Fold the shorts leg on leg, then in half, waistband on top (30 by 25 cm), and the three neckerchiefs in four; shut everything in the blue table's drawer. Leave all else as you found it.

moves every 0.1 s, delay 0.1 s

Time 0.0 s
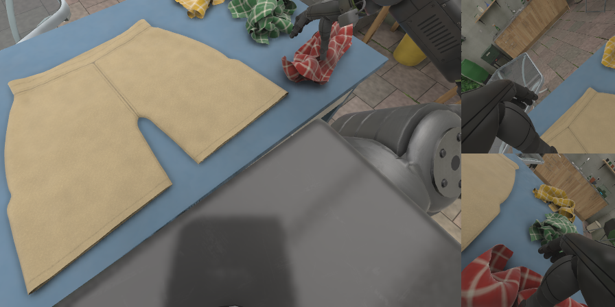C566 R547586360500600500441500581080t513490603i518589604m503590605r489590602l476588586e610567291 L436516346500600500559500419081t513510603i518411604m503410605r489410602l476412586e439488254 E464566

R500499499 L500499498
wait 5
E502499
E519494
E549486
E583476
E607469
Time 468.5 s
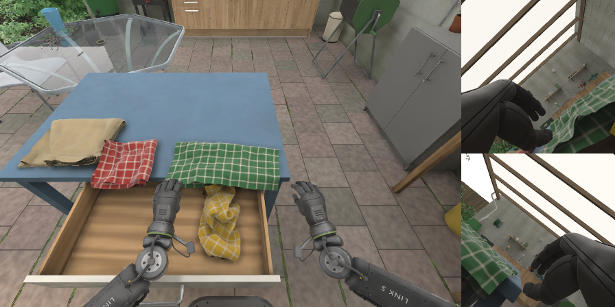C550 R547636325482553583489415552020t513523604i517556605m503556605r490556603l477558592e610603232 L462633326505553585496585447020t512477604i518444605m503444605r490444602l477442591e410618220 E500550

R485499498 B501490500
R487499498 B501491500
R491499498e497503503 B501494500
R495499498
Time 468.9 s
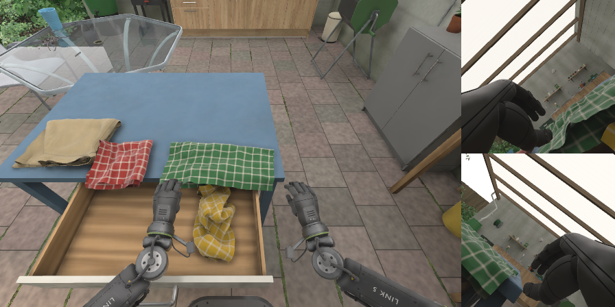C550 R543636325482553583489415552020t513523604i517556605m503556605r490556603l477558592e608606232 L462633326505553585496585447020t512477604i518444605m503444605r490444602l477442591e409618221 E500550

R497499499
hold
hold
hold
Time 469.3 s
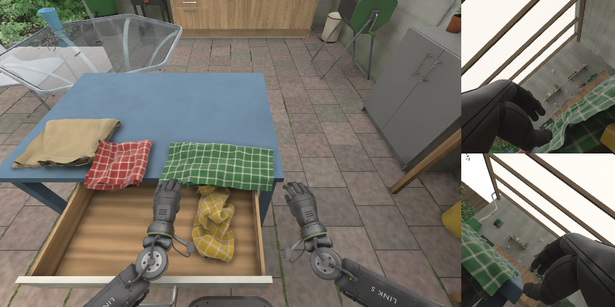C550 R543636325482553583488415552020t513523604i517556605m503556605r490556603l477558592e608606233 L462633326505553585496585447020t512477604i518444605m503444605r490444602l477442591e410618221 E500550

Ri500501500m500501500r500501500l500501500 L501499500t500501500r500499500
R500500499t500494500i500506500m500507500r500507500l500506500 L502494501497501501500t500506500i500494500m500494500r500494500l500494500
R500500498501499500500t500490500i500510500m500510500r500510500l500510500 L504488502494503502500t500510500i500490500m500490500r500490500l500490500
R500501498 L507481504492505503500m500492500
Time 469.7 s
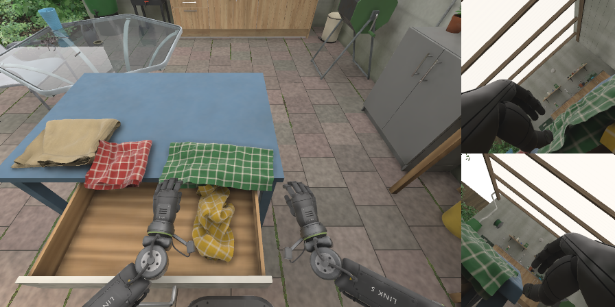C550 R543636325482553583488415552031t513518604i517561605m503562605r490562603l477564592e608606233 L462632327506556583495583445031t512482605i518439606m503438605r490438602l477437592e410618221 E500550

R501501497501498500500t500495500 L510477505490506504500
R501502497501498500500 L513475507489507504500
R501502497501498500500 L516475508487507504500
R500502498502498501500 L518477510486508505500
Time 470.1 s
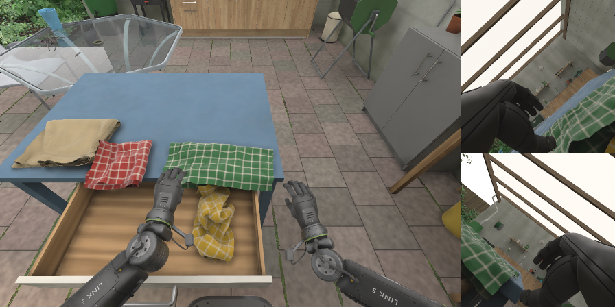C550 R543637324480552583487415551040t513513604i517566605m503566605r490566603l477568592e609605233 L466624329508565575488576436040t512487604i518435606m503435605r490434602l477432591e405617228 E500550

R500502498502497501500 L520480511484509506500
R500502498 L522485512484509506500
R500502498502497500500 L525491514484509506500
R500503498502497500500 L528495516485509505500
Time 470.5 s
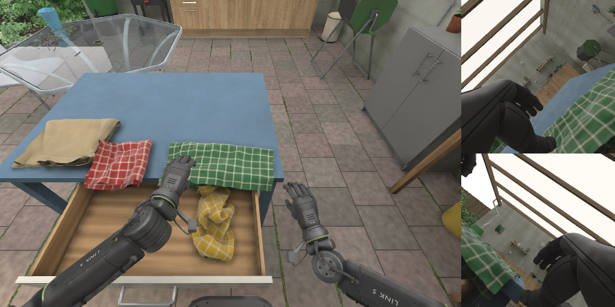C550 R543638323477550583487414549040t513513604i517566605m503566605r490566603l477568592e609604233 L474619333510578562477562425040t512487604i518434605m503434605r490434602l477432591e403615246 E500550

R500503498502497501500 L531497519486509505500
R500503499502497501500 L535497522486508504500
R500502499502497501500 L537498525486508505500e528495555
R500503500502496500500 L540498527486508505500e533493555
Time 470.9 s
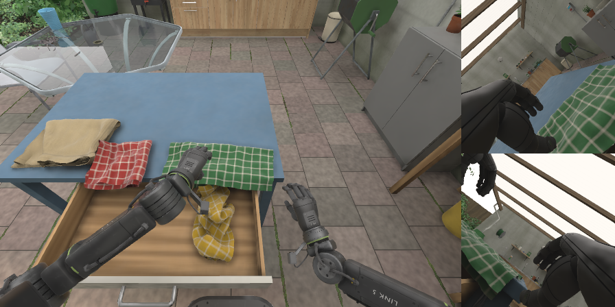C550 R543639323474548584486412546040t513513604i517566605m503566605r490566603l477568592e610604234 L485619340510588547466548419040t512487604i518434606m503434605r490434602l477432591e410615263 E500550

R499503499502496501500 L542498529486508505500e537490554
R499503499502496501500 L544497530487508504500e541488551
R499503499502497501500 L544497530487508504500
R499503499502497501500 L544497529487508504500
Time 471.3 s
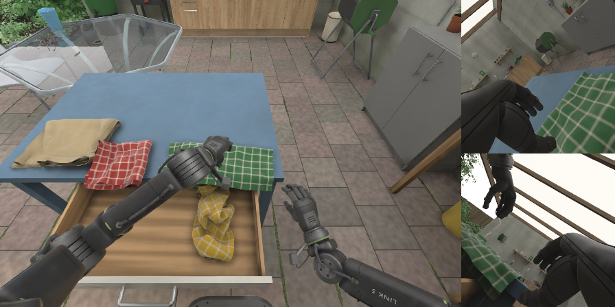C550 R542640323470546583485411543040t513513604i517566605m503566605r490566603l477568592e610604235 L499619349508594532456532416040t512487604i518434605m503434605r490434602l477432591e423611280 E500550

R498503499502497500500 L543498528487507504500
R498503499502497500500 L543498526488507504500e540471540
R498503499502497500500 L541500524489506504500e534463540
R498502499502497501500 L539504522490505503500e529460537
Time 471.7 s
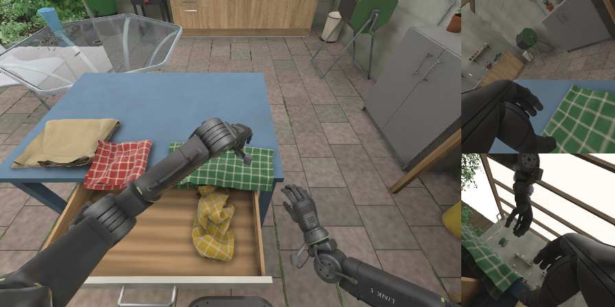C550 R542641323467544583484410541040t513513604i517566605m503566605r490566603l477568592e609604236 L513619357505598517447517417040t512487604i518434606m503434605r490434602l477432591e437602294 E500550

R498502499502497501500 L536509520491504502500e529463530
R498502499 L534515519493504502500e533472521
R498503499501498500500 L532519517494503502500
R498503499501498500500 L530521515495503501500
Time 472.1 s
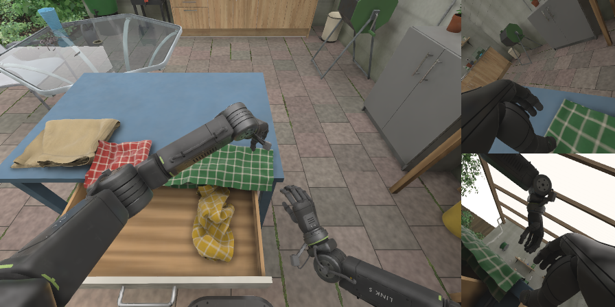C550 R541642323464542583483409539040t513513604i517566605m503566605r490566603l477568592e609604237 L525623364502600507443507418040t512487604i518434606m503434605r490434602l477432591e447591302 E500550

R498502499501498501500 L528522513495503501500e539486505
R498501499501498501500 L525521512496502501500e536483504
R498501500 L521518510496502501500e533481503
R499500500501499500500 L513511507e523486502
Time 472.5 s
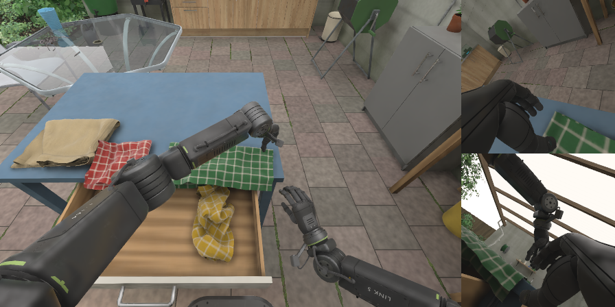C550 R541643323462541583483409537040t513513604i517566605m503566605r490566603l477568592e609605238 L534630368500600501440501420040t512487604i518434606m503434605r490434602l477432591e460586303 E500550

R499500499
hold
L499500499
hold
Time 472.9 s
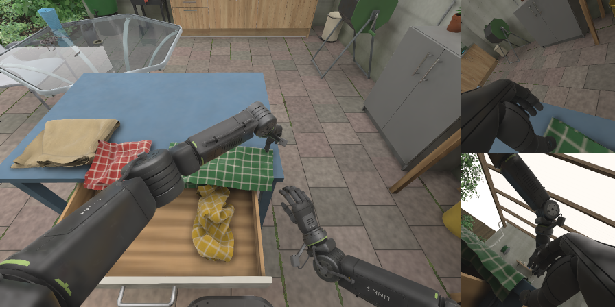C550 R541643323462540583483409537040t513513604i517566605m503566605r490566603l477568592e608605238 L536632369500600500440500420040t512487604i518434606m503434605r490434602l477432591e463584304 E500550

hold
hold
L500503500
L501507501e506496500
L501511502e508496500
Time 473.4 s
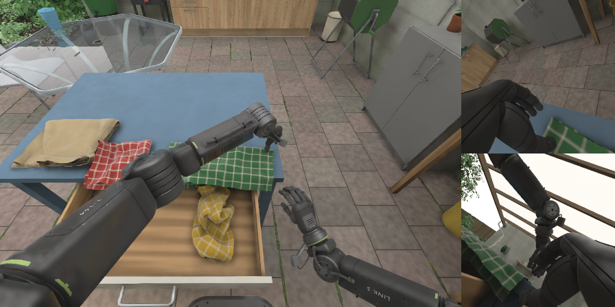C550 R541643323462541583483409537040t513513604i517566605m503566605r490566603l477568592e608605238 L536633369500600500440500420040t512487604i518434606m503434605r490434602l477432591e463584304 E500550

L501513502e509496499
L501515501e509499498
L500515501e508499498
L500514500e507499498
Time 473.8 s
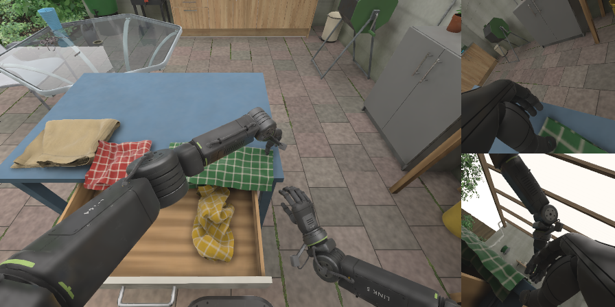C550 R541643323462541583483409537040t513513604i517566605m503566605r490566603l477568592e608605238 L537638370500600500440500420040t512487604i518434606m503434605r490434602l477432591e466583303 E500550

L499511500e506499498
Le504499499
L499503499
hold
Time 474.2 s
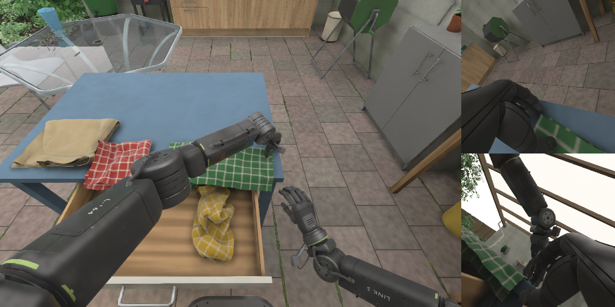C550 R541643323462541583483409537040t513513604i517566605m503566605r490566603l477568592e608605238 L537641370500600500440500420040t512487604i518434606m503434605r490434602l477432591e467583303 E500550

hold
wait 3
L498499498t501500500
hold
hold
